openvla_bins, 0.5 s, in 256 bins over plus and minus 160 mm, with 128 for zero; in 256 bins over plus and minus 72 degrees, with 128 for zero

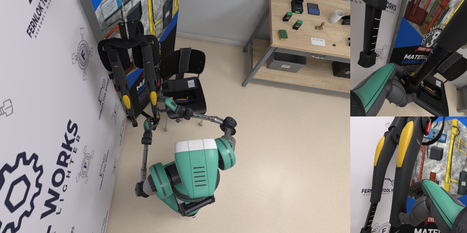R -120 -74 1475, -84 11 53, -37 -83 -41, 54, tips 16 11 124, 20 80 125, 4 79 125, -13 79 122, -28 81 109. L -155 34 1655, 59 -33 74, 74 59 -32, 37, tips 15 -21 124, 21 -72 126, 4 -73 125, -13 -69 122, -28 -69 109. Base. Camera 2409, 7 -35 -93

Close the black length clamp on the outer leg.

128 125 125 140 124 129 72 129 134 127 128 125 128 128 126 127 128 131 128 129 131 128 128 128 128 128 128 128 59 128 128 128 128 128 128 128 128 128 128 128 128 128 128 128 128 128 128
